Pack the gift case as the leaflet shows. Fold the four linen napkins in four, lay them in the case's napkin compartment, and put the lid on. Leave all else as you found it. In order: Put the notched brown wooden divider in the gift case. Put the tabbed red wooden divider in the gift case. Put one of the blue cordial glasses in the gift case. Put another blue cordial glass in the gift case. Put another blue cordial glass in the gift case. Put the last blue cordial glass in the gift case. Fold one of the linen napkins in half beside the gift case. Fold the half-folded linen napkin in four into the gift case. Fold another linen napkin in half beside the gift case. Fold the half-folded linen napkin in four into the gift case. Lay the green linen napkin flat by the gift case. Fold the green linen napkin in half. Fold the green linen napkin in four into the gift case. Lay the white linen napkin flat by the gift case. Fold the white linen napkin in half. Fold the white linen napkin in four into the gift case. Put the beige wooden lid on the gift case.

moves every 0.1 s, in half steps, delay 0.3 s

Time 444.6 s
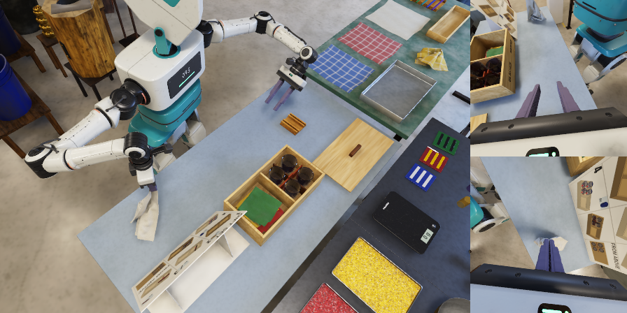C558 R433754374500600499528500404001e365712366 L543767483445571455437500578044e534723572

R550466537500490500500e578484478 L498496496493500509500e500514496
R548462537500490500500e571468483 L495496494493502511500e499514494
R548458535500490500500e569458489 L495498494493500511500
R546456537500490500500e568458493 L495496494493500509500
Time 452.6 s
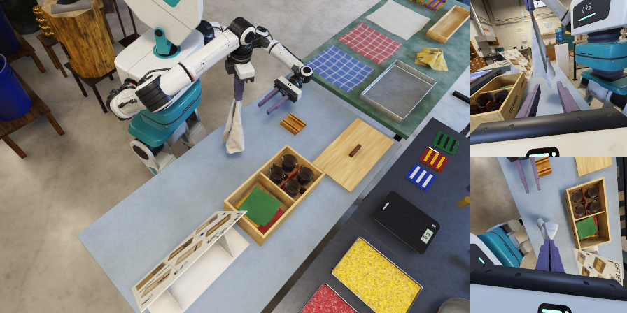C558 R504708439500600500530500405001e445660397 L534762475427517434433500574044e530740571

R500500500500520500500 L498500502500496500500
R500500498500520500500e490490505 L498500500500496500500
R500500498500522500500 L496500500500496500500
R500500500500522500500
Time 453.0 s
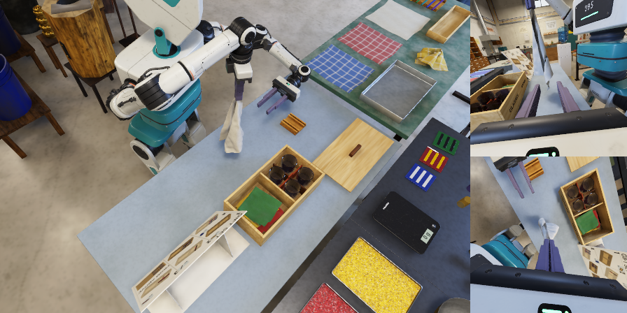C558 R504708439500600500515500401001e444659398 L533763476429517432431500573044e529739574

R500500500500520500500 L498502500500496500500
R500500500500520500500 L498502500
R500500500500520500500 L496500500500496500500
R500500498500520500500 L496500500500496500500
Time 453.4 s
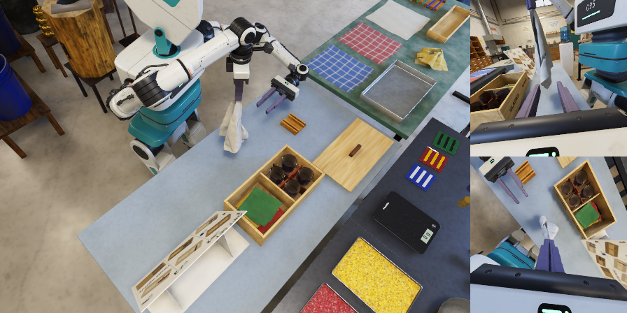C558 R504708439500600500499500400001e443658399 L533763476430517430429500571044e528739576

R500498498500520500500 L496502502500496500500
R500498500500520500500 L496502502500496500500
R502500500500520500500 L498502500500496500500
R502500500500520500500 L498500500
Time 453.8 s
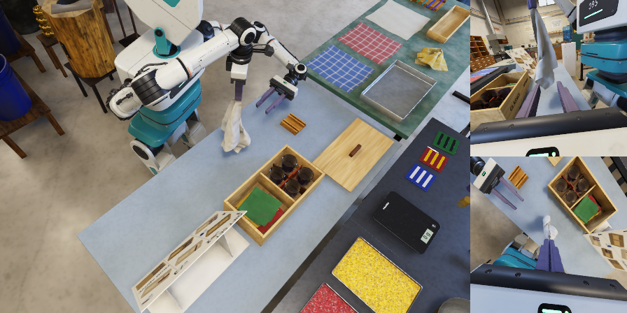C558 R504708439500600500484500401001e442657400 L532763476433517428427500569044e527738578

R500500500500522500500 L498500500500496500500
R500500500500522500500 L496502500
R500500500500520500500 L496502502500496500500
R500500498500520500500 L498500500500496500500
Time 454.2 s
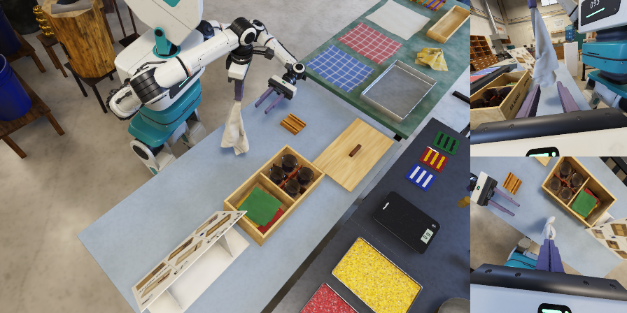C558 R504707439500600500469500405001e441656401 L532763476434517427426500567044e526737580

R500500498500520500500 L498500500500496500500
R500500500500520500500 L496500500
R500500500500520500500 L496500502500496500500
R500500500500520498500 L498502502
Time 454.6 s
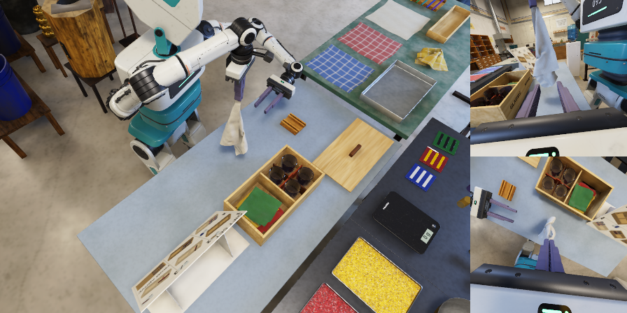C558 R504708438500600500454500411001e441655401 L531763476437517424423500564044e524737582

R500500498500520498500 L498502500500496500500
R502498498500520500500 L496500500500496500500
L498500500
R500500502500504500500
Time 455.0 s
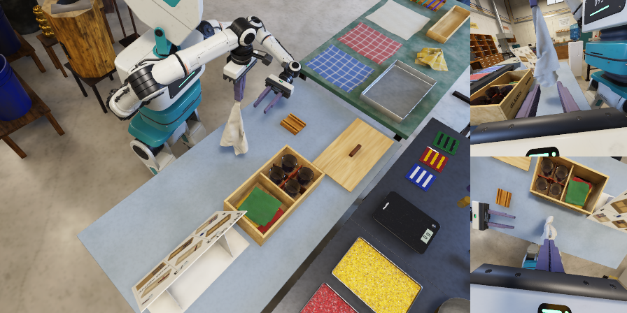C558 R504708438501600500441500419001e440654402 L530764476439517423422500562044e523736584

hold
hold
R500500498500508500500 L498500500500498500500
R500500498500516500500
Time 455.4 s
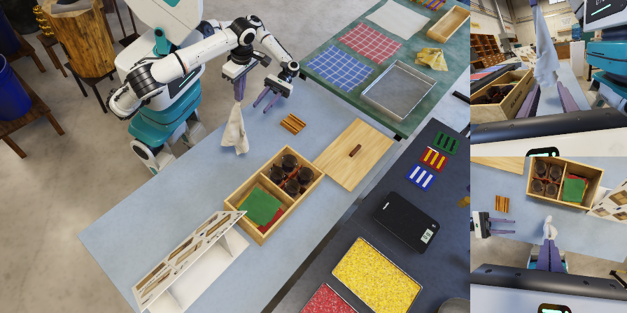C558 R504707438501600500435500424001e440654402 L530764476440517422421500561044e523735585

R500500500500520500500 L498502502500496500500
R502500500500522500500 L498502500
R502500498500522500500e495492509 L496500500500496500500
R500500498500520500500 L496500500500496500500
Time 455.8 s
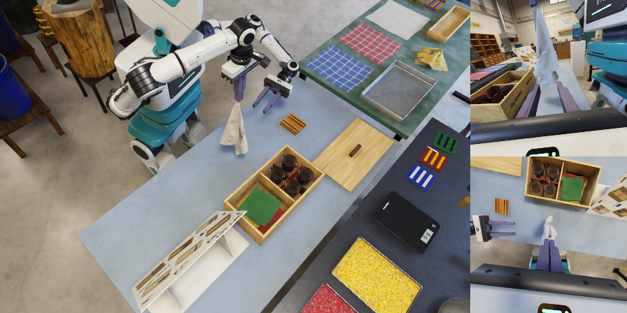C558 R504707438501600500429501429001e439653403 L530764476441517421420500560044e522735586

R500500500500520500500 L496502502500496500500
R500500500500520500500 L498502502500496500500
R502500498500520500500 L498500500500496500500
R500500498500522500500 L498500500
